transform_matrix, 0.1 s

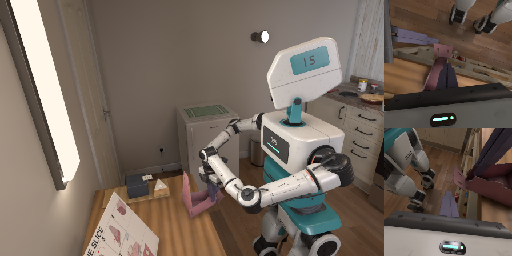R 331 -198 -17, -10 70 -71, 99 15 1, 0. L 392 -125 44, -3 -2 -100, -44 90 0, 1. Base. Camera 659 836 846, -18 -91 -38, -98 21 -6
right matrix: -0.107 0.989 -0.098 0.331 0.700 0.145 0.699 -0.198 0.706 0.006 -0.708 -0.017; gripper: 0.000
left matrix: -0.899 -0.436 -0.032 0.392 -0.435 0.900 -0.017 -0.125 0.036 -0.002 -0.999 0.044; gripper: 0.001
base: 0.000 0.000 0.000

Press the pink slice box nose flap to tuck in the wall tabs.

right matrix: -0.107 0.990 -0.096 0.331 0.701 0.143 0.698 -0.185 0.705 0.007 -0.709 0.001
left matrix: -0.899 -0.436 -0.032 0.391 -0.436 0.900 -0.017 -0.125 0.036 -0.002 -0.999 0.044; gripper: 0.000
